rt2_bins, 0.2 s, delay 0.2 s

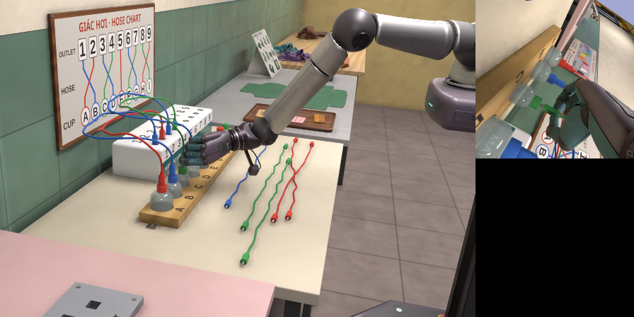R 768 229 106, 98 -2 -20, 1 100 -5, 2, tips 17 34 106, 18 58 107, 7 45 63, -10 43 56, -22 42 50. Base. Camera 368 1385 566, 19 -92 -35, -97 -23 6

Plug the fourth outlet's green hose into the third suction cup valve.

0 129 128 126 132 131 128 255 128 127 128 128 129 128 128 128 128 128 128 128 128 128 128 128 128 128
